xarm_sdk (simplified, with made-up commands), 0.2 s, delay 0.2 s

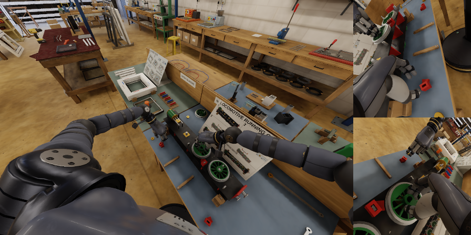R 479 52 154, 0 0 -100, 13 99 0, 22, tips 13 27 125, 24 65 125, 6 64 125, -10 43 56, -22 42 51. L 452 327 89, 0 0 -100, 11 99 0, 32, tips 15 -23 124, 24 -70 125, 6 -70 125, -10 -41 66, -22 -39 60. Base. Camera 121 36 770, 60 30 -74, 45 -89 0
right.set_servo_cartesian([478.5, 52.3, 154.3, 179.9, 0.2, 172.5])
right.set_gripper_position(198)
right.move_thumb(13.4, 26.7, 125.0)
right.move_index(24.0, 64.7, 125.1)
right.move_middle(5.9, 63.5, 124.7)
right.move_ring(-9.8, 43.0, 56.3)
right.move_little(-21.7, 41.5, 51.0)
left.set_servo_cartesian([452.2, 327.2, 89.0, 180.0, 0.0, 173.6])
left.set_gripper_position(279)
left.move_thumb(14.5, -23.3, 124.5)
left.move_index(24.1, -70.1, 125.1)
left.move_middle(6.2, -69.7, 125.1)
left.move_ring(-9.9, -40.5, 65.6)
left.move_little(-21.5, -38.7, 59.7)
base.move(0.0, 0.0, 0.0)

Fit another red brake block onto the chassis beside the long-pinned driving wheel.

right.set_servo_cartesian([479.1, 51.5, 145.0, 179.9, 0.2, 172.5])
right.set_gripper_position(65)
right.move_thumb(17.4, 57.7, 113.0)
right.move_index(22.0, 51.7, 121.1)
right.move_middle(5.9, 50.5, 118.7)
right.move_ring(-9.8, 42.8, 56.8)
right.move_little(-21.4, 41.5, 51.1)
left.set_servo_cartesian([451.9, 325.9, 56.8, 180.0, 0.0, 175.6])
left.move_thumb(14.7, -23.4, 124.5)
left.move_index(24.0, -70.1, 125.1)
left.move_middle(6.1, -69.1, 125.0)
left.move_ring(-9.9, -40.1, 66.0)
left.move_little(-21.3, -38.7, 59.8)
